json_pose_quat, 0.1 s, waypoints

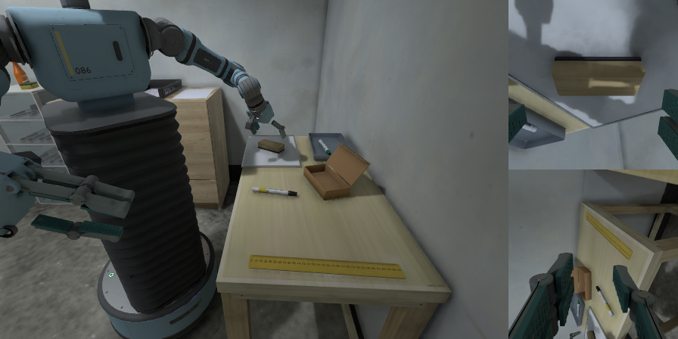R 555 -126 224, 44 77 -47, -23 -41 -88, 40. L 217 492 82, -11 52 -85, -98 -21 0, 120. Camera 861 -137 421, -67 56 -49, 66 75 -3
{"right": {"position": [0.555, -0.126, 0.224], "rotation": [0.499, -0.828, 0.219, -0.131], "gripper": 0.040}, "left": {"position": [0.217, 0.492, 0.082], "rotation": [0.173, -0.748, 0.604, 0.216], "gripper": 0.120}}

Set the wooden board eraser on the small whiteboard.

{"right": {"position": [0.556, -0.126, 0.223], "rotation": [0.498, -0.829, 0.217, -0.133]}, "left": {"position": [0.234, 0.509, 0.118], "rotation": [0.176, -0.745, 0.607, 0.212]}}
